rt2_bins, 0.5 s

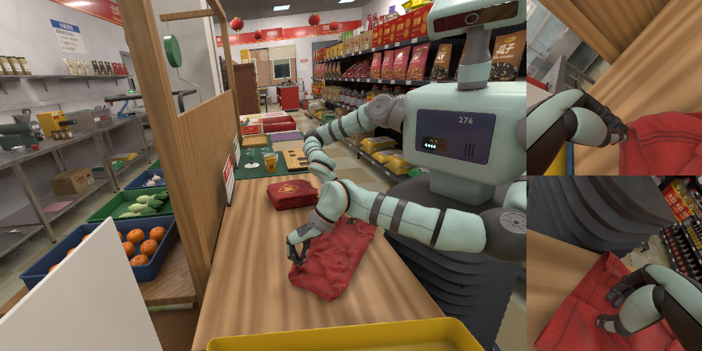R 293 -183 845, 6 -10 -99, -45 89 -11, 20, tips 13 23 105, 18 56 105, 3 56 105. L 558 -68 878, 0 1 -100, -92 38 0, 0, tips 12 -36 105, 18 -43 106, 4 -42 105. Base. Camera 840 373 1333, -39 -84 -37, -89 45 -10

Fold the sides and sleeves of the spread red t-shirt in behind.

0 131 129 142 129 131 117 192 128 128 128 128 128 128 128 128 128 128 128 128 128 128 128 255 128 128 128 128 128 128 128 128 128 128 128 128
